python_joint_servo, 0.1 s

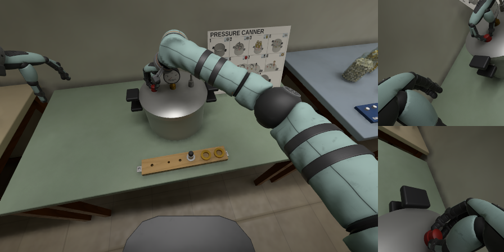R joints 88 14 -53 61 83 -71 30, 601 130 207, 2 7 -100, 64 76 6, 9, tips 12 30 104, 20 52 105, 4 52 104. L joints 93 108 -75 119 110 -65 46, 474 359 313, 0 0 -100, -98 17 0, 76, tips 13 5 105, 18 -84 105, 3 -84 105. Torso joints 206. Base. Head 0 45. Camera 158 0 577, 58 0 -82, 0 -100 0
right.servo_j([1.530, 0.237, -0.926, 1.059, 1.444, -1.240, 0.530])
right.gripper.move(0.009)
right.move_thumb(0.012, 0.030, 0.104)
right.move_index(0.020, 0.052, 0.105)
right.move_middle(0.004, 0.052, 0.104)
left.servo_j([1.624, 1.878, -1.301, 2.082, 1.912, -1.131, 0.802])
left.gripper.move(0.076)
left.move_thumb(0.013, 0.005, 0.105)
left.move_index(0.018, -0.084, 0.105)
left.move_middle(0.003, -0.084, 0.105)
torso.move(0.206)
base.move(0.000, 0.000, 0.000)
head.move(-0.002, 0.785)

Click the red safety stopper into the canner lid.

right.servo_j([1.524, 0.228, -0.929, 1.040, 1.444, -1.233, 0.515])
right.gripper.move(0.000)
right.move_thumb(0.016, 0.058, 0.090)
right.move_index(0.017, 0.033, 0.097)
right.move_middle(0.004, 0.043, 0.102)
left.servo_j([1.626, 1.874, -1.300, 2.074, 1.916, -1.134, 0.799])
left.gripper.move(0.077)
